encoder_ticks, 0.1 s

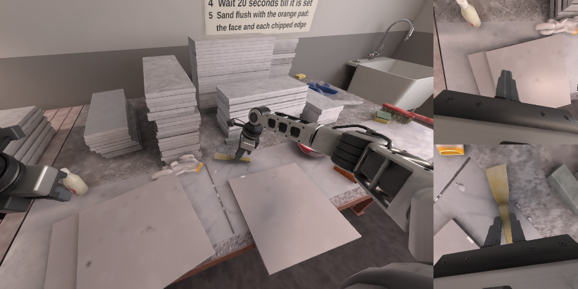R joints 59 40 -67 61 80 -69 -45, 564 -282 831, 14 24 -96, 86 -50 0, 19. L joints 51 56 -44 124 65 -95 39, 427 226 1000, 33 -9 -94, -26 -97 0, 0. Torso joints 445. Base. Head -20 41. Camera 120 -28 1327, 71 -25 -65, -33 -94 0
2720,2508,1291,2746,2961,1260,1536,19,2627,2690,1542,3463,2792,963,2495,0,445,0,0,2048,1825,2511

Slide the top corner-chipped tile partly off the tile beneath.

2712,2497,1290,2726,2956,1272,1527,0,2628,2688,1541,3461,2791,962,2495,0,445,0,0,2048,1826,2511
